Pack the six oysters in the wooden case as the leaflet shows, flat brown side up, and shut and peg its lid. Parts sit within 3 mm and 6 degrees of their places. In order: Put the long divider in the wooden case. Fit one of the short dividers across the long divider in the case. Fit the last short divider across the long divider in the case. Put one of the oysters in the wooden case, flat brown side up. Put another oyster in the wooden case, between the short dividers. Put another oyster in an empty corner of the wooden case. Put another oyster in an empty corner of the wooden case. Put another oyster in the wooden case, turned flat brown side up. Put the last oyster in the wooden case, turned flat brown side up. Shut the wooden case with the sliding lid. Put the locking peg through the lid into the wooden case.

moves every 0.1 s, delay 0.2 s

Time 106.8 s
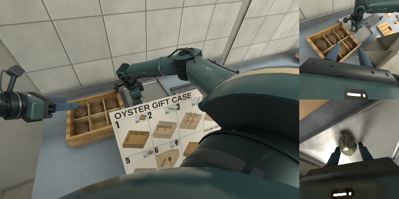C546 R489643384530595505482500598050e532559347 L436584330556555562579487439056e382550225 E458546

R495456493499500503490 L510479494524527493500
R487453483497497515490 L509484495521523494500
R479454472495495527490 L507489496517519495500
R474454464494494534500 L505494497511513497500
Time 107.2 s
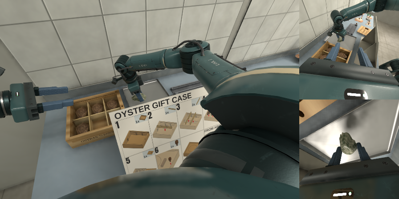C546 R487628382526596505481500598047e540552349 L439574328583528549549507413056e388566228 E458546

R471455460493494536500 L503496498506507499500
R470457459493494536500 L501499499503503499500
R469458459493493536500
R470461458493493536500
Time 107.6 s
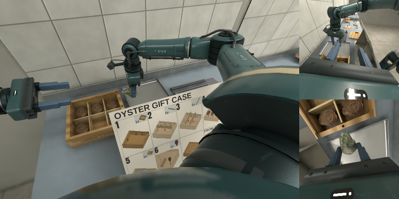C546 R476609367478598497473497596047e562547346 L441571327591518538534519408056e391568232 E458546

R471462458493493536500
R472464459493493536500
R473465460493493536500
R476470464494495532500
